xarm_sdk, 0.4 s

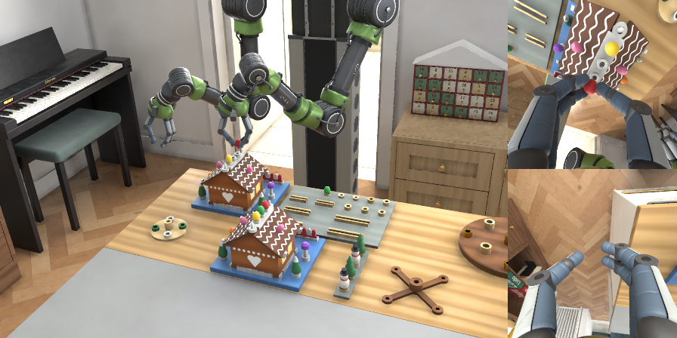R 384 -445 114, 17 -12 -98, -3 99 -13, 25, tips 0 -21 146, 12 21 147, -12 21 147. L 478 -89 204, -1 2 -100, 35 -94 -2, 9, tips 0 13 145, 12 -13 146, -12 -13 146. Base. Camera 1863 635 951, -79 -39 -48, -41 91 -7
right.set_servo_cartesian([384.1, -445.2, 113.7, -172.6, 9.5, -177.3])
right.set_gripper_position(168)
right.move_thumb(0.0, -21.4, 145.6)
right.move_index(11.5, 20.7, 146.9)
right.move_middle(-11.5, 20.6, 147.0)
left.set_servo_cartesian([478.3, -89.1, 203.7, -178.7, 0.2, 20.6])
left.set_gripper_position(62)
left.move_thumb(0.0, 13.4, 144.7)
left.move_index(11.5, -13.0, 146.5)
left.move_middle(-11.5, -12.8, 146.0)
base.move(0.0, 0.0, 0.0)

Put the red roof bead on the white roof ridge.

right.set_servo_cartesian([384.0, -444.8, 113.9, -172.5, 9.5, -177.3])
right.set_gripper_position(170)
right.move_thumb(0.0, -21.9, 145.6)
right.move_index(11.5, 21.0, 146.8)
right.move_middle(-11.5, 21.2, 146.9)
left.set_servo_cartesian([479.7, -95.4, 195.0, -179.1, 0.1, 20.4])
left.set_gripper_position(0)
left.move_thumb(0.0, 6.2, 141.8)
left.move_index(11.5, -6.0, 143.7)
left.move_middle(-11.5, -6.9, 144.1)
